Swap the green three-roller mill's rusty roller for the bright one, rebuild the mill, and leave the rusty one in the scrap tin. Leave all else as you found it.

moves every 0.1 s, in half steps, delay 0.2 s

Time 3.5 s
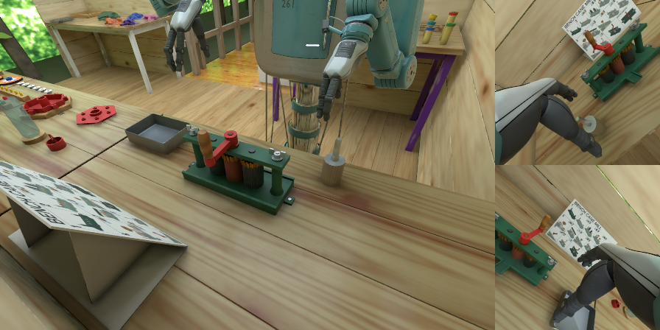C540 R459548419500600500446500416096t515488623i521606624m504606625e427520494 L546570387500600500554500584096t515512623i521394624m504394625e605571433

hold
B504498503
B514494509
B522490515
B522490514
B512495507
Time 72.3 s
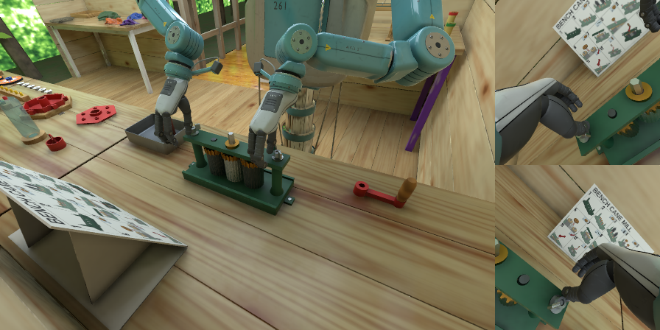C540 R449583382500600499450500413034t519524624i521572626m504572625e427509464 L505583358500600500550500587031t516474624i521428625m504428625e589547387

R555502503t498495501e516502475 L518500445t497504500
R545500468t499494501 L486500447t495502500
R524500446 L460498461t494498499
R491500446t504497500 L448498495
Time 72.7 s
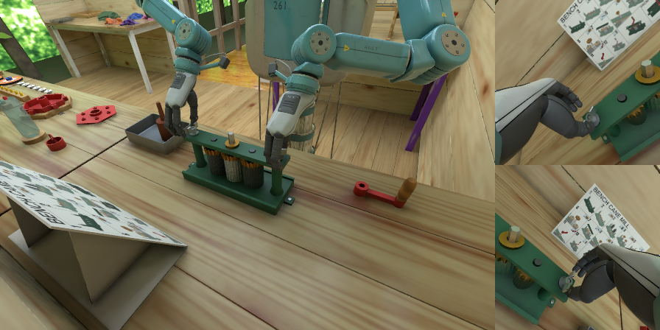C540 R454583390500600500450500413031t513526624i521572626m504572625e426509466 L512583354500600500550500587037t521480625i521428625m504428625e596546387

R463500460 L454498528t499494499
R448500493t504504499 L477500550t502495500e486508507
R451500525t502506499 L502500560t505497500
R471500550t499506499 L530504545t505502501
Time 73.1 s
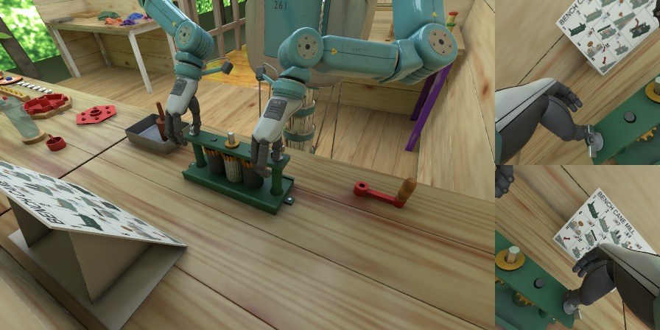C540 R455583380500600500450500413041t515516625i521572626m504572625e430510460 L504583350500600500550500587037t510480624i521428625m504428625e588545386

R497500561t496504499e474492539 L549504518t504505501
R530504547t494499500 L549502483t501506501
R551502519t496496501 L534500455t499506501
R552502482t498495501 L506500444
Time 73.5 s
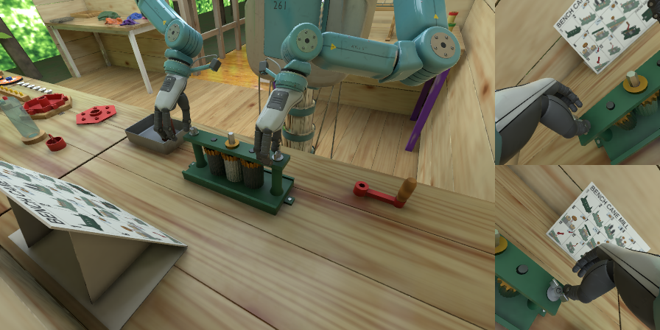C540 R449583387500600499450499413031t518526623i521572626m504572625e425509467 L508583358500600500550500587032t517475624i521428625m504428625e593547387

R538502456t500495501 L478500449t495501500
R507502446t503496501 L454500476t496497500
R477500451t504500500 L447498505t498495500
R454498478t504503500e495488503 L462498538t500494500
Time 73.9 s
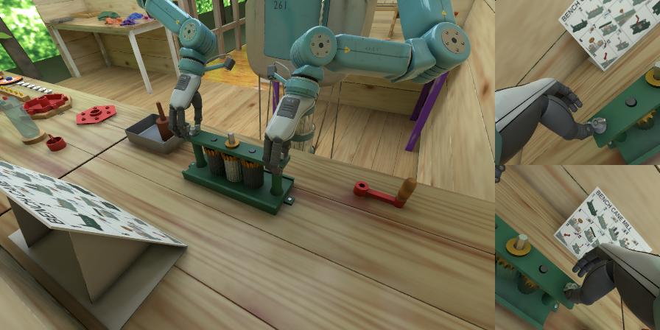C540 R458583386500600500450500413037t511520624i521572626m504572625e428510462 L510583349500600500550500587042t516485625i521428625m504428625e594545386

R446500509 L482498555t504494500
R461500540t500506499 L513502557
R484500558 L539504541t506502500e542506504
R515502555t495501500 L552504505t503505500
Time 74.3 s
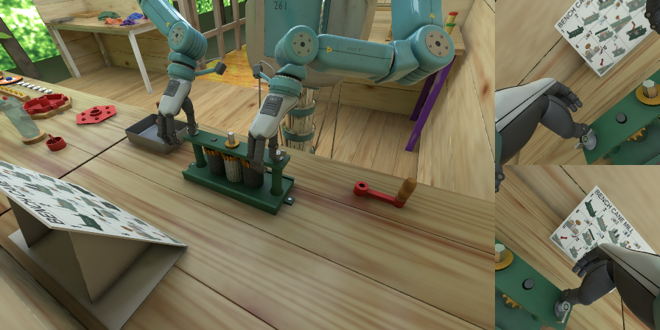C540 R451583380500600500450500413039t518518625i521572626m504572625e428509462 L503583354500600500550500587032t511475624i521428625m504428625e587546387

R545502536t496497500 L546502472t501505500
R554502497t497496501 L523502450t498506500
R546502466t499496501 L496500441t496503500
R519502447t501496501 L469498457t495500500
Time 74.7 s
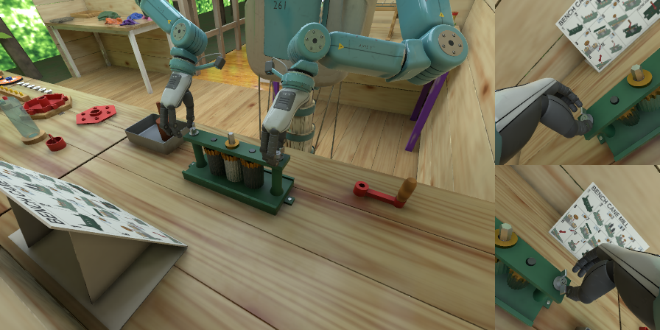C540 R451583389500600499450499413031t515526624i521572626m504572625e424509468 L510583357500600500550500587033t519476624i521428625m504428625e596546387

R491500444t504498500e523496467 L450498485t496496500
R462498464t505501500 L452500521t498495500
R446498493t504504500 L466500545t501493499
R454500528t501506500 L497500555t505495500
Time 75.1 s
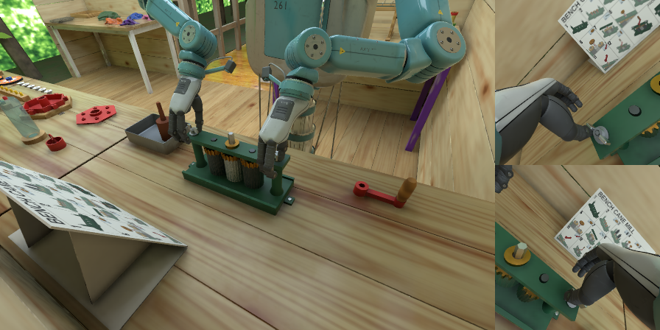C540 R458584383500600500450500413039t511518625i521572626m504572625e430510460 L508583349500600501550500587042t514484625i521428625m504428625e590544385

R471500549t499506499 L520502552t506499500
R485500542t496504499 L523502532t505504501
Rt494499500 L513502514500500498500t503506501
Rt495496500 Lt501506501
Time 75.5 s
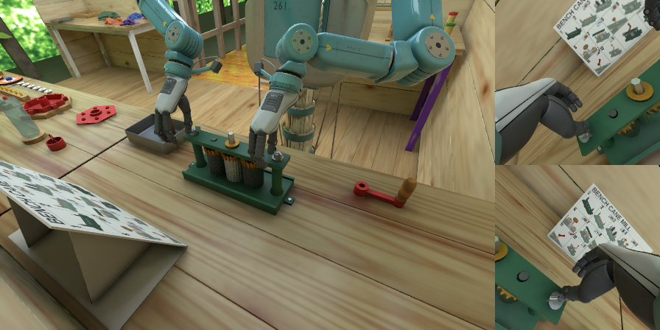C540 R449583384500600499450499413033t520524624i521572626m504572625e426509465 L505583357499600500550500587030t515473623i521428625m504428625e590547387

Rt496495500
Rt497495500 Lt498504501
Rt498494501 Lt498504500
Lt497503500
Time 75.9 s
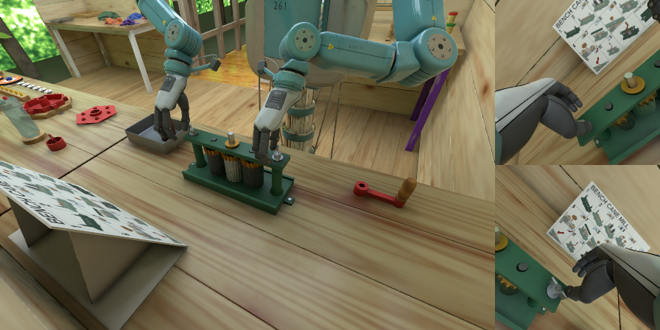C540 R448583386500600500450500413032t515525624i521572626m504572625e425509467 L506583359500600500550500587035t518478624i521428625m504428625e591547388

R501502502t500494501 L504500499t497502500
R511502515 L519502497t497501500
R524500527t501496500 L533502490t496501500
R536500519e503498495 L535500476t496500500e535488492
